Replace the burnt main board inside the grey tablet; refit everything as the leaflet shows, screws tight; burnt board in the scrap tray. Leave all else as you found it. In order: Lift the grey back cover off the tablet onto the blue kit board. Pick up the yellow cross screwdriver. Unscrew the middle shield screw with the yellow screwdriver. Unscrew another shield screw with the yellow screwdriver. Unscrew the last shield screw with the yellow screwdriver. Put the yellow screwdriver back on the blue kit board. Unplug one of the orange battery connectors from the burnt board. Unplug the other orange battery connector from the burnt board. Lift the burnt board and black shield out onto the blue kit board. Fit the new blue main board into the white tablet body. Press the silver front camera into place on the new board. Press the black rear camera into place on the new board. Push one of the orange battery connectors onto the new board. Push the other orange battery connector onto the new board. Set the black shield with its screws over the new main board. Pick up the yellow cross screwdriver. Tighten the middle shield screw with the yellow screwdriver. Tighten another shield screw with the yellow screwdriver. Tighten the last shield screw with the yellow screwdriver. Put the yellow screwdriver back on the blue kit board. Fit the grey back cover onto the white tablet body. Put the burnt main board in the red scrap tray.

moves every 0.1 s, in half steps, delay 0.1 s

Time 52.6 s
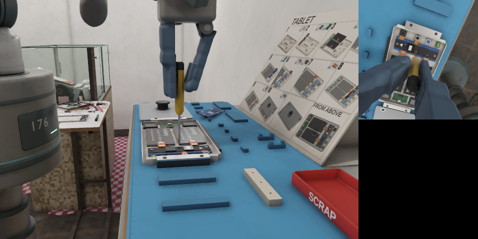C515 R493524367500600499400500495013e429401408

R494498506502620500500
R492498505500620500500
R492496503500620500500
R490496501500620500500
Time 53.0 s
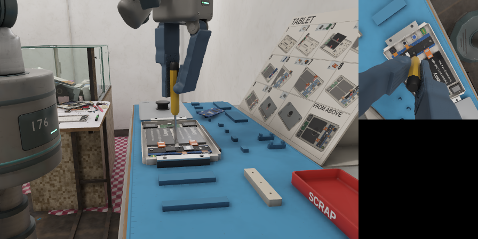C515 R493524368500600500432500574013e428401408

R490498501500620498500
R490498499500620498500
R488496497500620498500
R488496495500620500500
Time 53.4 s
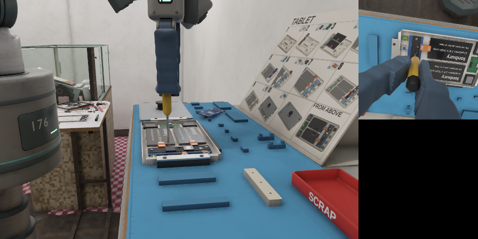C515 R491524367500600500514500599013e427400408

R488498495500620500500
R487498493500620500500
R485498493498622500500
R483496493498622500500
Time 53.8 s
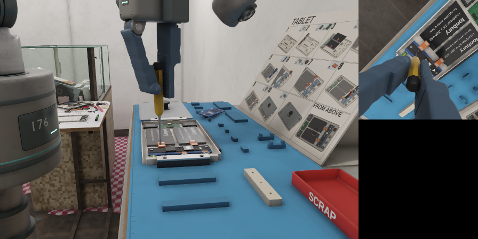C515 R488524366500600501585500553013e426400407

R486496495498620498500
R486496495498620498500
R488498495500620500500
R488498497500620500500
